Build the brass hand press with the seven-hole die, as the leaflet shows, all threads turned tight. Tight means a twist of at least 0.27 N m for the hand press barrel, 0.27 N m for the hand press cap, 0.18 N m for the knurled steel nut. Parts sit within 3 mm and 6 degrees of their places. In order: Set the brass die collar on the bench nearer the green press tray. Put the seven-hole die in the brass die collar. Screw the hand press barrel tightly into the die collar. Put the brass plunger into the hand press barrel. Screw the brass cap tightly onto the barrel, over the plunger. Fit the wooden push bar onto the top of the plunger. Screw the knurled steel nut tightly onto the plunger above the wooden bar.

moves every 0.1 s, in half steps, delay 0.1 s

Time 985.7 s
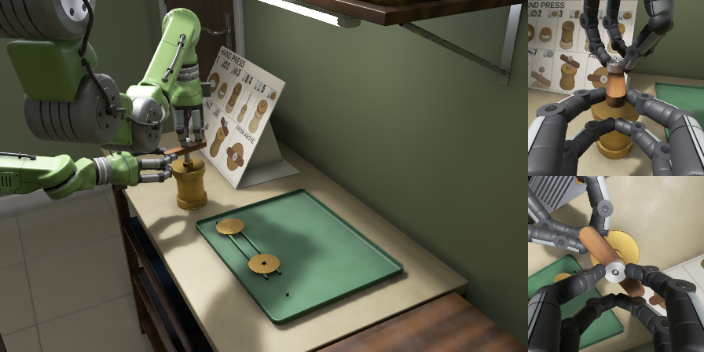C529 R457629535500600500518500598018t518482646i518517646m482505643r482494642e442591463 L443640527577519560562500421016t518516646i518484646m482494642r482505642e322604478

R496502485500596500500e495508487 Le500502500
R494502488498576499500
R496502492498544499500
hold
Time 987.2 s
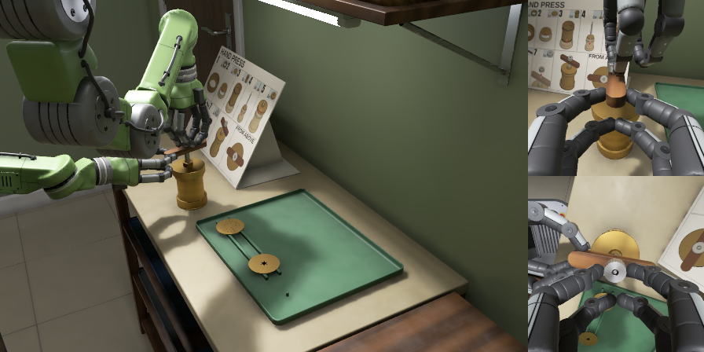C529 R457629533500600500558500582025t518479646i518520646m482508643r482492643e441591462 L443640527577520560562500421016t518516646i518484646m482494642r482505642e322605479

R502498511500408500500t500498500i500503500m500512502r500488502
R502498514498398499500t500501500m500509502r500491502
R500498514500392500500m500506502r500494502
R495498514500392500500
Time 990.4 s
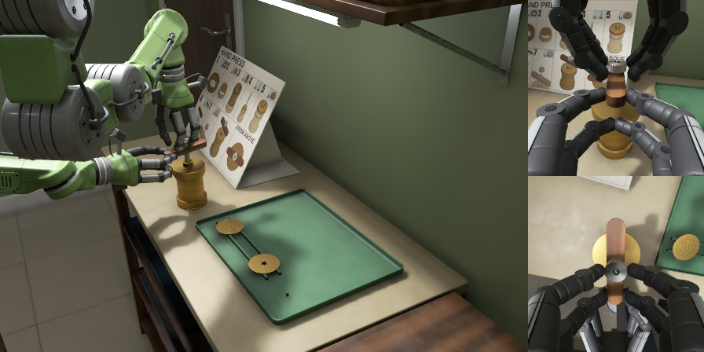C529 R450629533500600500564500423023t518481647i518519646m482516647r482484647e438573457 L443640527577520560562500421016t518516646i518484646m482494642r482505642e322604479

R496502502500536500500t500509497i500488496m500488495r500511496
R494502505500560500500t500518493i500477490m500477489r500522489
R496504509500582500500t500520492i500474488m500475487r500524488
R495504514500598500500t500519491i500472486m500481489r500519489
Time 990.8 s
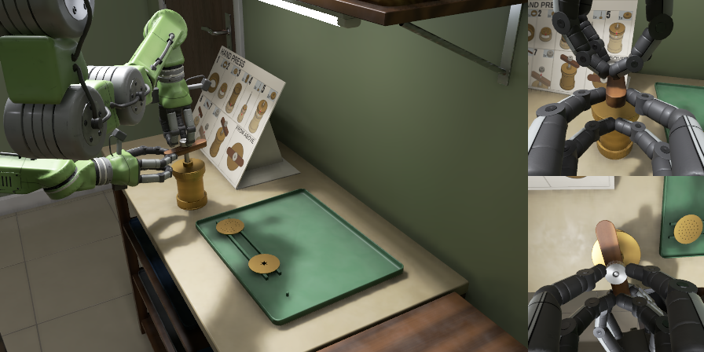C529 R450629534500600500529500404017t518484646i518517646m482505642r482494642e438575459 L443640527577520560562500421016t518516646i518484646m482494642r482505642e322604479

R497502515500608500500t500519491i500471486
R500502514500610500500t500517492i500472487m500484491r500517491
R502502514502608501500i500473487r500516491
R505502513502608501500r500516492
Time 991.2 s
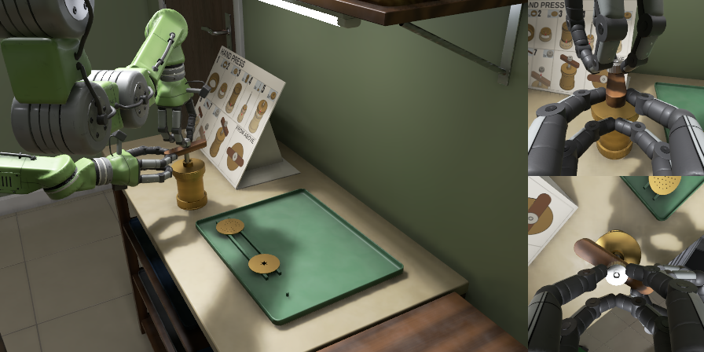C529 R450630537500600500454500411017t518485645i518518645m482505642r482494642e438578462 L443640527577519560562500421016t518516646i518484646m482494642r482505642e322604479

R509502511500610500500
R510502510500608500500
R513502509501608498500
R515502506501608498500
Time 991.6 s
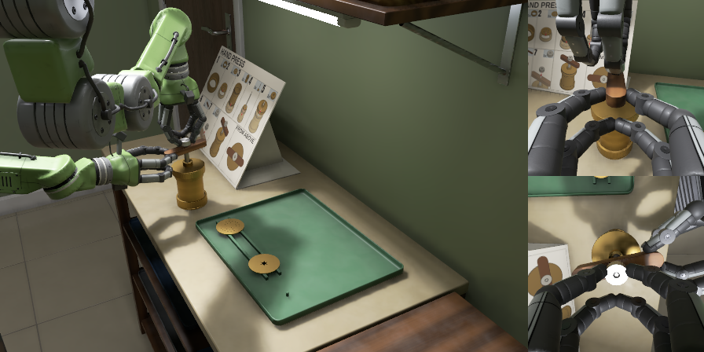C529 R452630539500600499405500470017t519484645i518518645m482505642r482494642e439581465 L443640527577519561562500421016t518516646i518484646m482494642r482505642e322604478

R518502503503610500500
R518502498503610500500
R518502495500608500500 L500500497500500500500
R517502493500608500500e507510497
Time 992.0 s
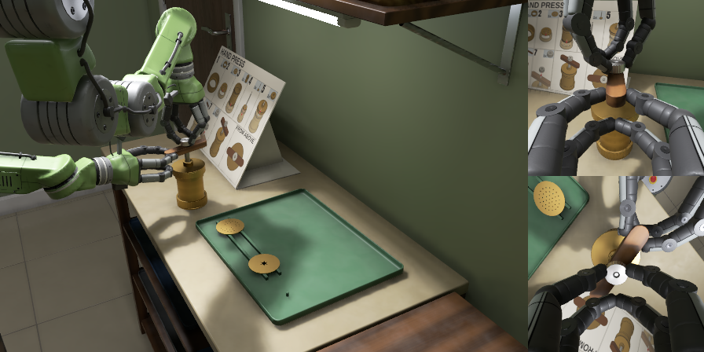C529 R455630539500600499412500547017t519484645i518517645m482505642r482494642e441584466 L443640527577519561562500421016t518516646i518484646m482494642r482505642e323604479

R516502491501610498500e505510493
R514502488501610498500i500473487r500517491
R512502486501610498500 L497500498
R510502485501608498500t500519491i500472486m500482490r500518490
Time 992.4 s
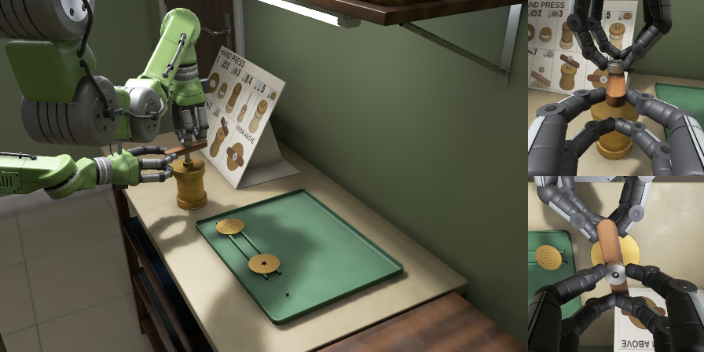C529 R457630537500600500471500596017t519484645i518517645m482505642r482494642e441587464 L443640527577520560562500421016t518516646i518484646m482494642r482505642e322605479

R507502483501608498500
R503502482501608498500
R501502484501594498500
R501502488500574500500
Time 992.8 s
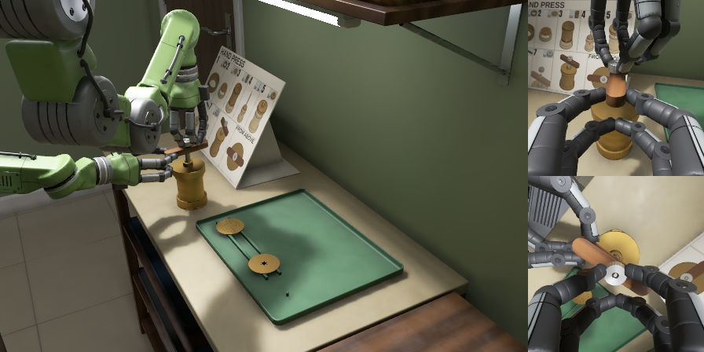C529 R457630534500600500543500590016t519483645i518516645m482505642r482494642e441591462 L443640527577520560562500421016t518515646i518483646m482494642r482505642e322605479

R501500491500544500500
hold
hold
R505500496
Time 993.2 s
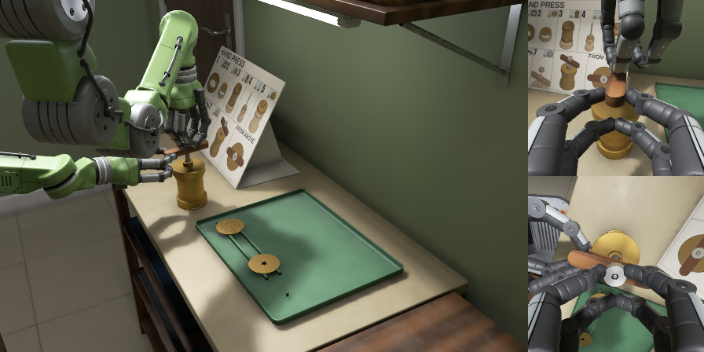C529 R457630533500600500559500581016t519483646i518516644m482505642r482494642e441592462 L443640527577520560562500421016t518515646i518483646m482494642r482505642e322605479

Rt500516493i500480491m500486492r500514492
Rt500505498i500493498m500495498r500505498
Rt500499500i500501500m500501500r500499500
Rt500499500i500501500m500501500r500499500
Rt500499500i500502500m500502500r500499500
Rt500499500i500501500m500502500r500498500
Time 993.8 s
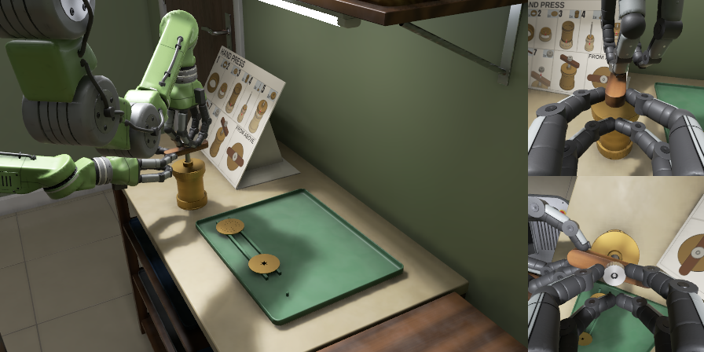C529 R457630533500600500559500580022t519480646i518518645m482507643r482492643e441592462 L443640527577520560562500421016t518515646i518483646m482494642r482505642e322605479

Rt500497500i500503500m500503500r500497500
Rr500497500
Rt500498499i500501500m500502500
Rm500507502r500493502
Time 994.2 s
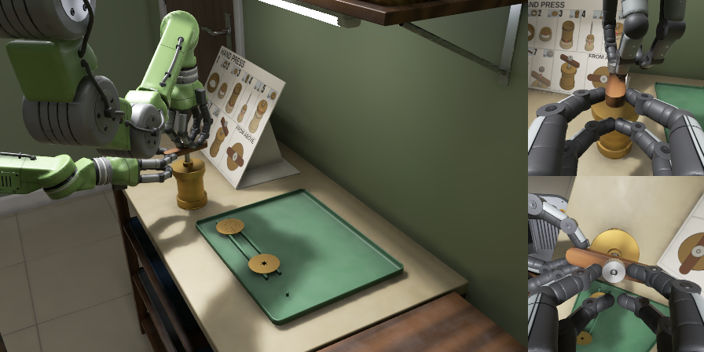C529 R457630533500600500559500580027t519477646i518521645m482509643r482489643e441592461 L443640527577520560562500421016t518515646i518483646m482494642r482505642e322605479

Rt500500501i500501501m500510503r500491503
Rt500500501i500502501m500511503r500490503
Rm500508502r500493502
Ri500502501m500505501r500495501
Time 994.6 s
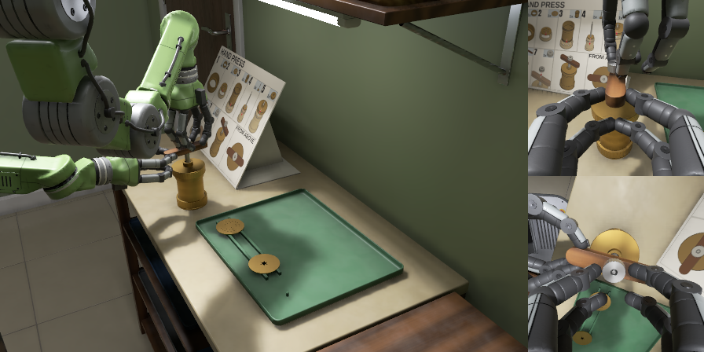C529 R457630533500600500559500581029t519477646i518522646m482520646r482480646e441592461 L443640527577520561562500421016t518515646i518483646m482494642r482505642e322605479

Rm500503501
R501496498500490500500
R502492501500476500500
R504494505500450500500
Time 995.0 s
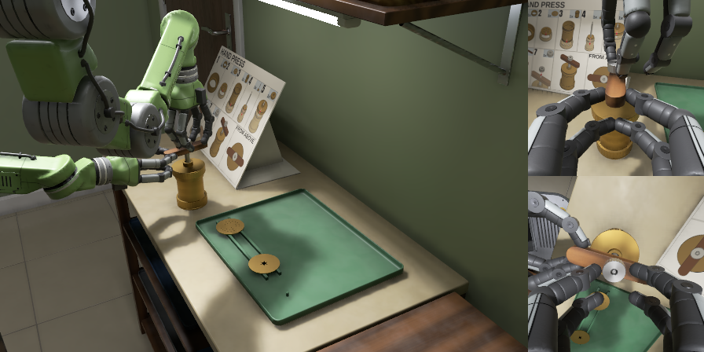C529 R457630533500600500555500583030t519477646i518523647m482523646r482477646e441591462 L443640527577520561562500421016t518515646i518483646m482494642r482505642e322605479

R504496508500428500500
R502498511500410500500
R501498513500398500500
R497498515500392500500
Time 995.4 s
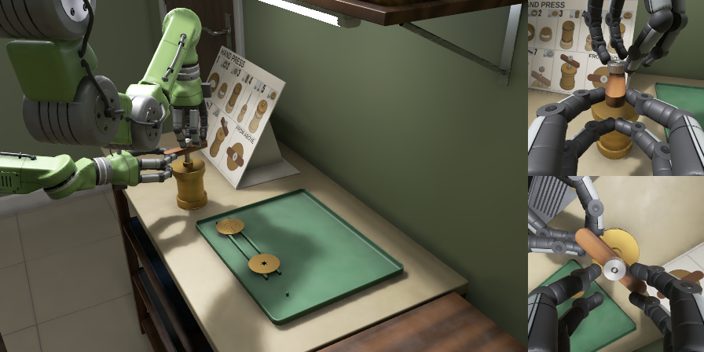C529 R458629535500600500504500600030t519477646i518523647m482523647r482477646e442589463 L443640527577520561562500421016t518515646i518483646m482494642r482505642e322605479

R495498514500392500500
R492498511501392498500
R489500509500394500500e495478504 Le500502500
R488500506500406500500
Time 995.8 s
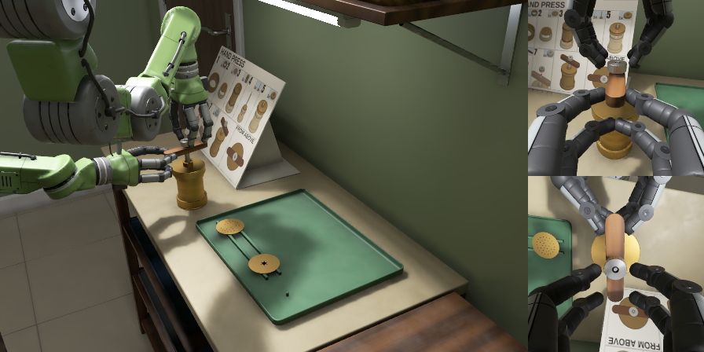C529 R457629539500600500426501567030t519477646i518523647m482523647r482477646e441584465 L443640527577520561562500421016t518515646i518483646m482494642r482505642e322605479

R491498506500426500500
R494498501500458500500
hold
R500498497
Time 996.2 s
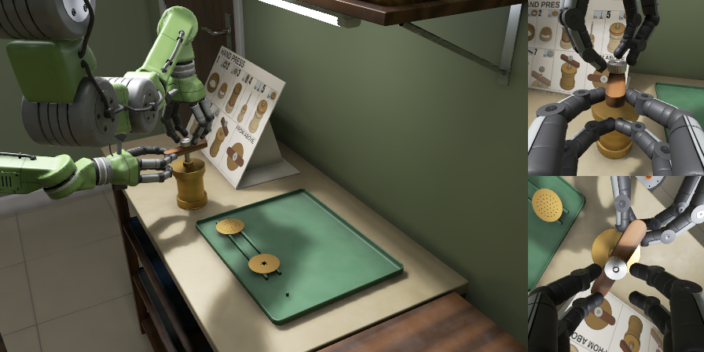C529 R455629540500600499407501537030t519477646i518523647m482523647r482477646e441582466 L443640527577520561562500421016t518515646i518483646m482494642r482505642e322605479

hold
Rt500502500i500497500m500497500r500502500
R498498496502500501500t500505500i500495500m500495500r500504500
R497498493i500495500r500504500
R499498494t500505500i500495500m500495500r500504500
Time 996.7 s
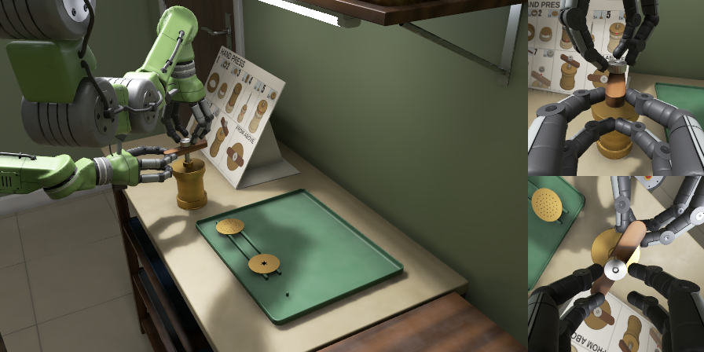C529 R455629539500600500407500538024t519480647i518520647m482519647r482480646e441582465 L443640527577520561562500421016t518515646i518483646m482494642r482505642e322605479

R500498497500502500500t500499500i500499500m500496500r500504500
R501500498500506500500t500501500i500497499m500499500r500501500
R502502497500514500500t500511496i500483494m500487495r500513495
R505502493501536498500t500521491i500471486m500474487r500526488
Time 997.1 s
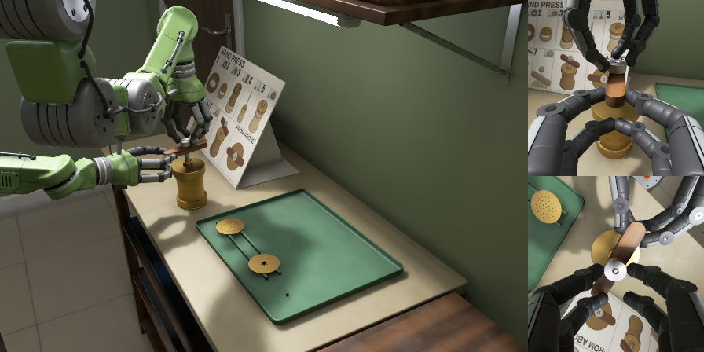C529 R455629539500600500409500542022t519481647i518519647m482514646r482485646e441583465 L443640527577520561562500421016t518515646i518483646m482494642r482505642e322605479

R507502493501558498500t500527487i500463480m500468481r500532482
R509502491500572500500t500525488i500465481m500478487r500522488
R510502490500578500500i500466482m500480488 Li499527487
R506502487500576500500t500521491i500470486m500484492r500516492
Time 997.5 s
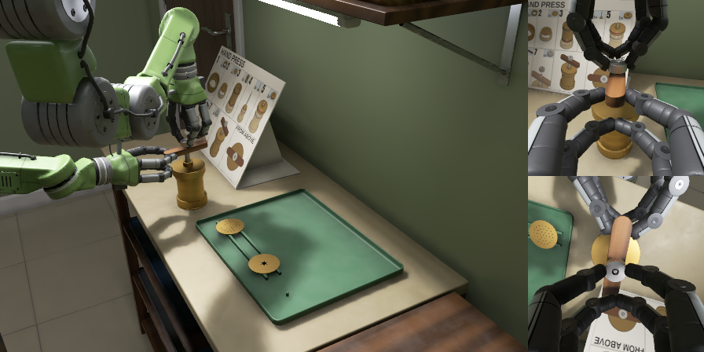C529 R457629538500600500433500574017t518483646i518517646m482505641r482494642e441585465 L443640527577520561562500421016t518515646i518483646m482494642r482505642e322605479

R504502488500568500500t501522490i500469485m500482491r500517491
R501502491502542501500i500470485m500483491
R501502496500518500500t501521491i500471486m500484491r500516492 Lt501484493i499526487
R500502497500504500500t501520491i500472487m500485492r500515492
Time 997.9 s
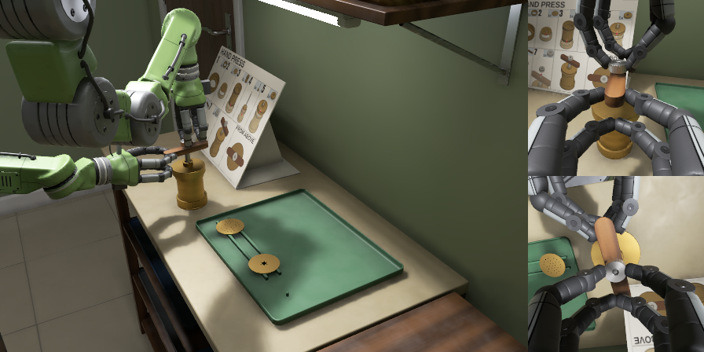C529 R458630537500600500467500594018t518483646i518517646m482505642r482494642e442587464 L443640527577520560562500421016t518514646i518483647m482494642r482505642e322605479

Li499526488m500512494r500488494
Rt501519492i499474488m500486493r500514493
Rt501515494i499480492m500490495r500510495
Rt500505499i500493498m500496499r500504499 Lt500486494i499526488r500489494
Rt500499500i500501500m500501500r500499500
Rt500499500i500501500r500499500
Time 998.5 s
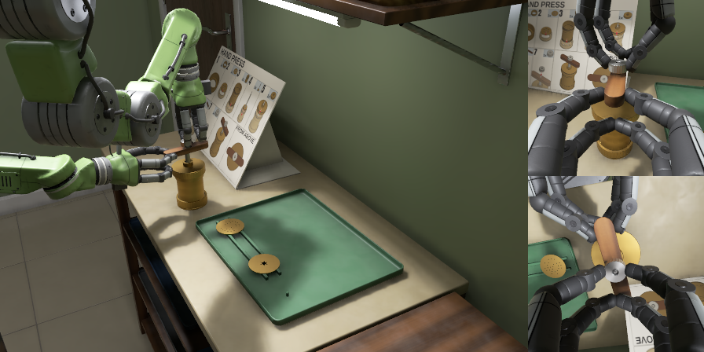C529 R458630537500600500467500594019t517482647i518517646m482505643r482493643e442587464 L443640527577520560562500421016t518514646i518482647m482494642r482505642e322605479

Rt500499500i500502500m500501500r500499500
Rt500498500i500502500m500502500r500498500
Rt500495500i500504500m500507501r500493501
Rt501495500i500504500m500512502r500489502 Lm500511495r500489495
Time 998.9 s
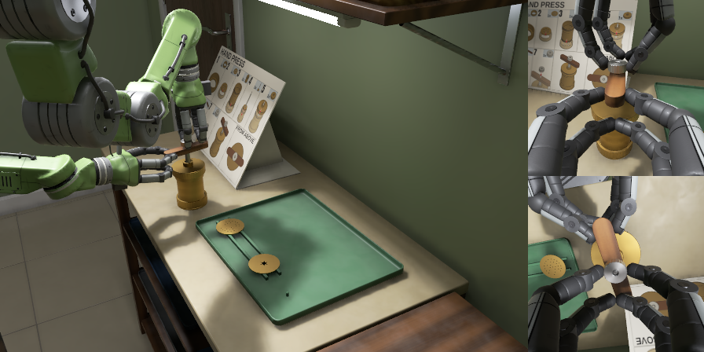C529 R458630537500600500467500594025t517479647i518520646m482508643r482491643e441587464 L443640527577520560562500421016t518515646i518483647m482494642r482505642e322605479

Rt501497500m500513503r500489503
Rt501500500m500510502r500491502
Rm500506502 Lt500486494i499525488
Rr500497501
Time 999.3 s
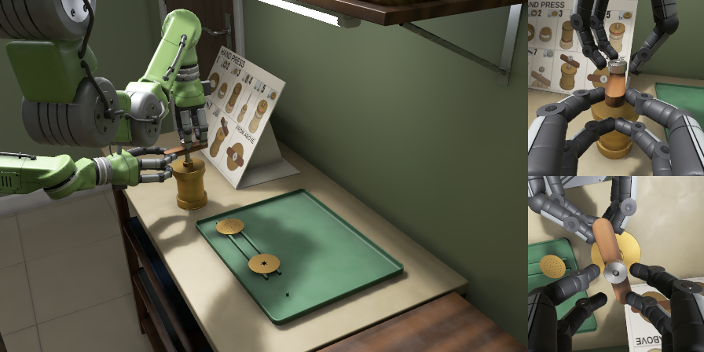C529 R458630537500600500467500594032t518476647i518523646m482521646r482479646e441587464 L443640527577520560562500421016t518515646i518483647m482494643r482505642e322605479

Rm500502501r500498501 Li500524489m500510495r500490495
hold
R500498497500498500500m500501500
R498494499500488500500
R499492502500476500500
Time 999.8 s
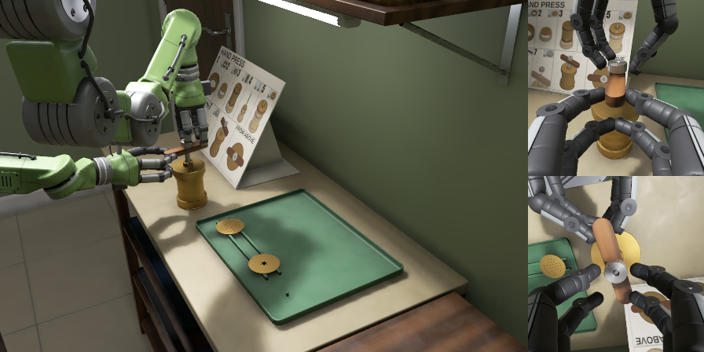C529 R458630537500600500466500594031t518476647i518523646m482523647r482477647e441587464 L443640527577520560562500421016t518515646i518483646m482494643r482505642e322605479

R497494505500452500500
R493496507500432500500
R491498506500430500500
R492498504500438500500
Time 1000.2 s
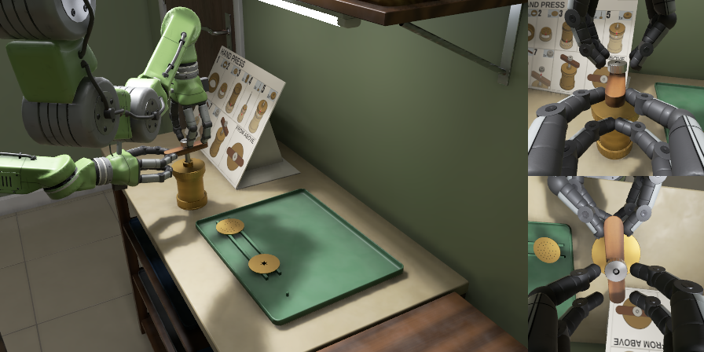C529 R457629538500600500434500575031t518476647i518523646m482523647r482477647e441585465 L443640527577520561562500421016t518515646i518483646m482494643r482505642e322605479

R492498504500438500500
R492498504501438498500
R494500501501460498500
R497500498500484500500
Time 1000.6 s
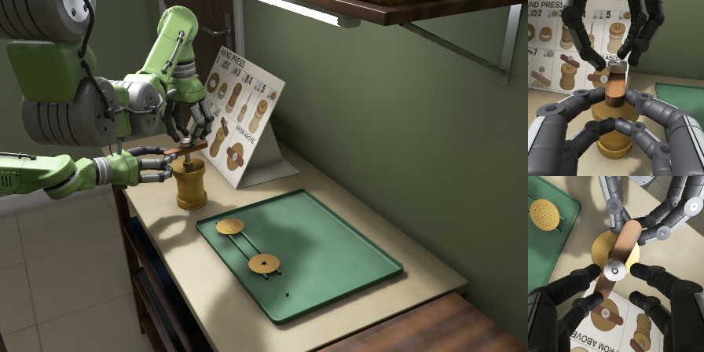C529 R455629539500600500410500544031t518476647i518523646m482523647r482477647e441583465 L443640527577520561562500421016t518515646i518483646m482494643r482505642e322605479

R500498497
hold
Rt500503500i500498500m500497500r500503500
Rt500505500i500495500m500495500r500505500
R502498497t500505500m500495500r500505500
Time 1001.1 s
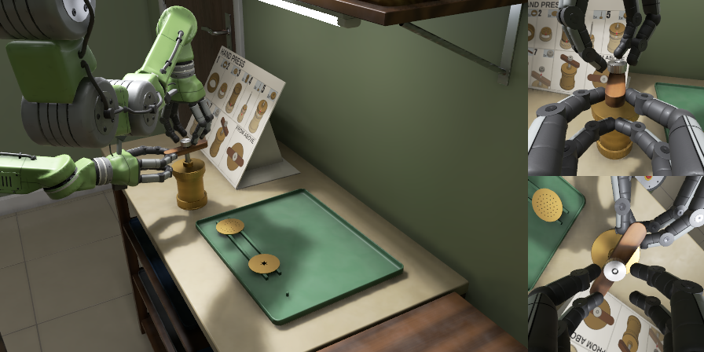C529 R455629539500600500407500537029t518478647i518523646m482522647r482478647e441583465 L443640527577520561562500421016t518515646i518483646m482494643r482505642e322605479

R502498497502502501500t500505500i500495500m500495500r500505500
Rt500505500i500495500m500495500r500505500 Lt500487495
R500502497500506500500t500506498i500492497m500492497r500508497
R502502497500514500500t500517492i500475489m500477489r500523489
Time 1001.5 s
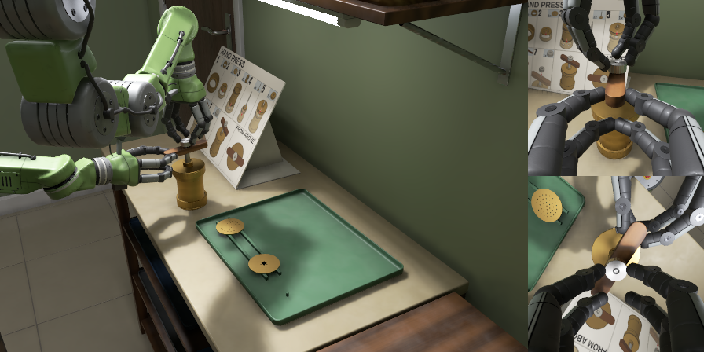C529 R455629539500600501407500538022t518482647i518519647m482517647r482483647e441583465 L443640527577520561562500421016t518515646i518483646m482494643r482505642e322605479

R505502493500536500500t500527485i500462478m500466479r500534479
R507502493500558500500 Li500523490m500509496r500491496
R509504491500572500500t501527486i500461478m500475485r500525485e503508495 Lt500488495r500492496
R507504490500578500500e502506494 Li500523490m500508496
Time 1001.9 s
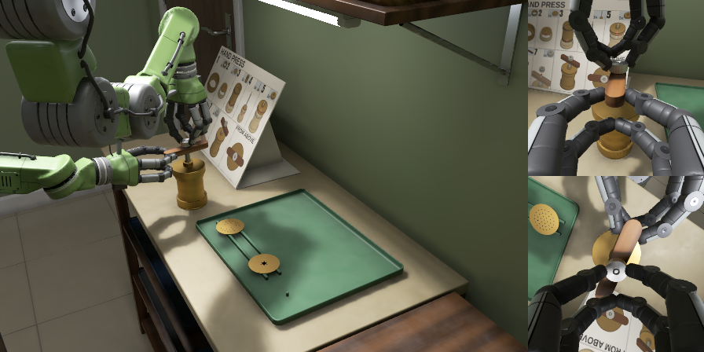C529 R456629539500600500419500559018t517484646i518518646m482505641r482495641e441584465 L443640527577520561562500421016t518515646i518483647m482494643r482505642e322605479

R505502489500578500500t501528485m500474484r500526484 Lt500489496i500522490r500493496
R509502491501570498500t500527486m500475484r500525484 Lt500490496m500507497r500493497
R509502494501544498500t500526487i500465481m500476485r500524485 Lr500494497
R508502499500518500500i500466482m500477486r500523486 Li500521490m500506497
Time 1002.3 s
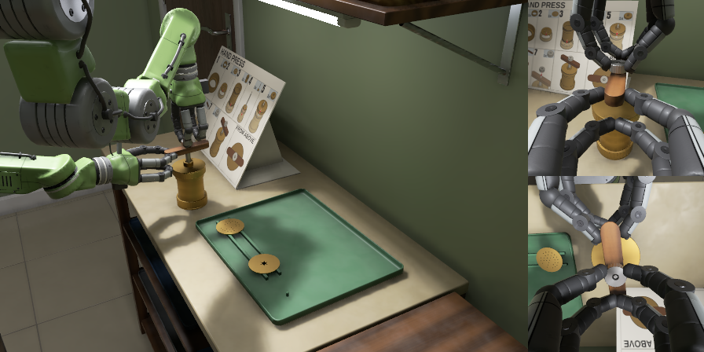C529 R457630536500600500463500593012t518485645i518514645m482505642r482495642e441587463 L443640528577519561562500421017t518515646i518482647m482494643r482505643e322605478

Rt500515493i500478488m500477487r500523487 Lt500487496m500508497r500492497
Rt500510496i500486494m500484493r500516493 Lt500495499i500507498m500502500r500498500
Rt500504499i500495498m500492497r500508497 Lt500498500i500502500m500499501r500501501
Rt499502500i500497500m500495499r500504499
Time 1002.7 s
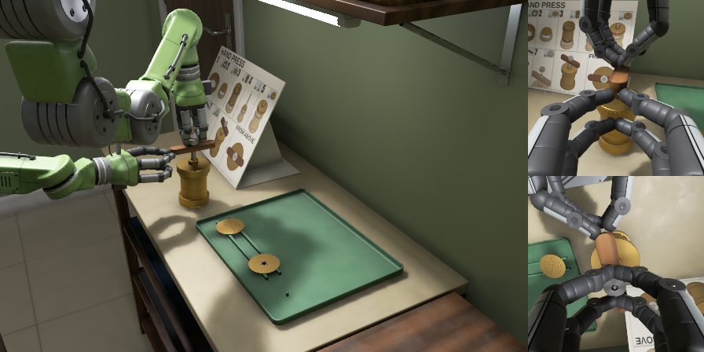C529 R458630537500600500467500594000t519493643i518504642m482506642r482495642e442586464 L443640527577519561562500421003t518510645i518491643m482493643r482506643e322605479

Rt499501500i500499500m500496499r500503499 Lm500499500r500501500
Rt500495501i500507502m500504501r500495501 Lt501500500i500500501m500498501r500502501
Rt500487502i500515503m500513502r500485503 Lt500501500i500498501m500497501r500503501
Rt500485502i500518503m500516502r500482503 Lt500502501i500497502m500496502r500504502
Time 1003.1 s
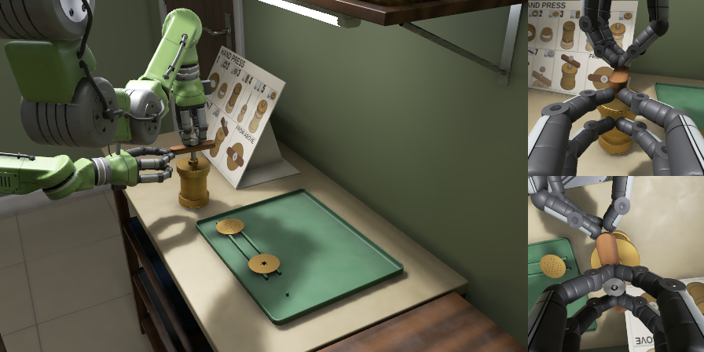C529 R458630537500600500467500594001t519490644i518507644m482508644r482493643e442586464 L443640527577519561562500421003t518510645i518491644m482491644r482508644e322605479

Rt500488502m500513502r500483503 Lm500496501r500504501
Rr500492501 Lt500503501i500498501
Rt500498501 Lm500497501r500503501
hold
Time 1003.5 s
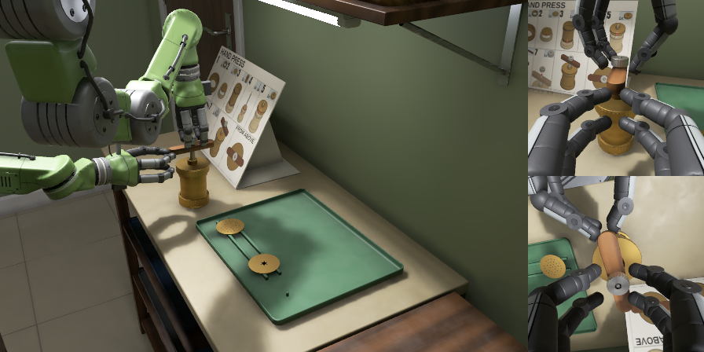C529 R458630537500600500467500594031t519476647i518523646m482523646r482476647e442586464 L443640527577519561562500421010t518512646i518487646m482487646r482512645e322605479

Rr500501500 Lt500498499i500503499m500502499r500498499
Rt500501499 Lt500495498i500507498m500506497r500494497
hold
Lr500496499
R500496497501494498500
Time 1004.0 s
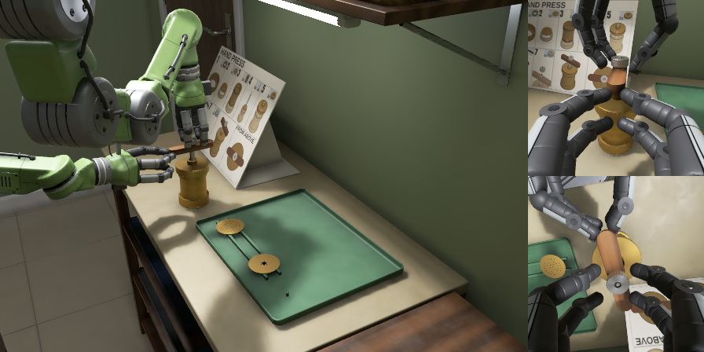C529 R458630537500600500467500594031t519477646i518524646m482523646r482477646e442586464 L443640527577519561562500421008t518512645i518487645m482491644r482508643e322605479

R500492500501484498500 Lm500501500
R498492503500464500500
R495494507500440500500
R494498505500430500500
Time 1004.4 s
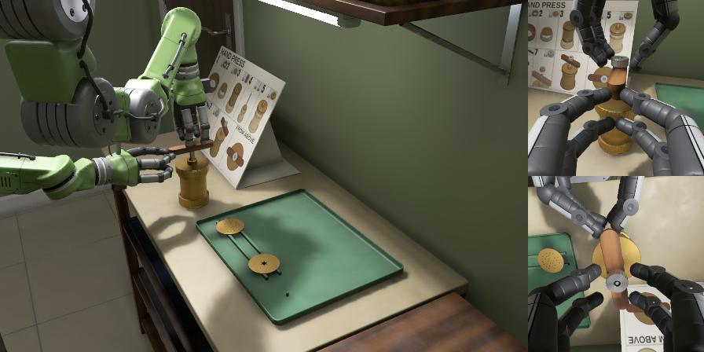C529 R457629537500600500450500587031t519477646i518524646m482523646r482477646e441585464 L443640527577519561562500421008t518512645i518487645m482492644r482507644e322605479

R494500505500434500500 Lt500497499i500506498
R492500504500440500500 Lt500498500i500505499m500499501r500501501
R491498503500436500500 Li500504499m500498501r500502501
R494498501500448500500 Lt500499500m500498501
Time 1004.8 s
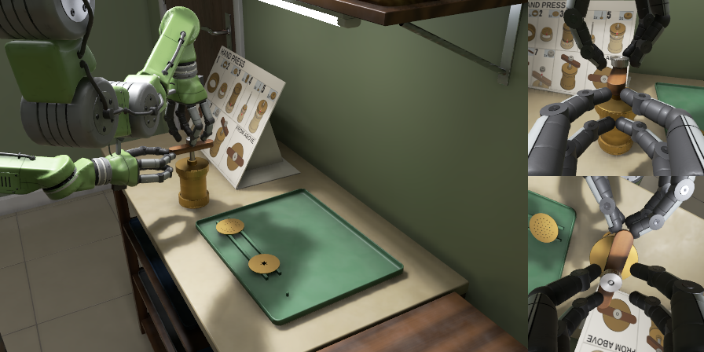C529 R456629539500600500416500554031t519477646i518524646m482523646r482477646e441583465 L443640527577519561562500421008t518512646i518487646m482491644r482508644e322605479

R498500499500474500500 Li500502499m500497501r500503501
Lt500501500i500501500m500497501r500503501
Lm500497501r500503501
Li500501500m500497501r500503501
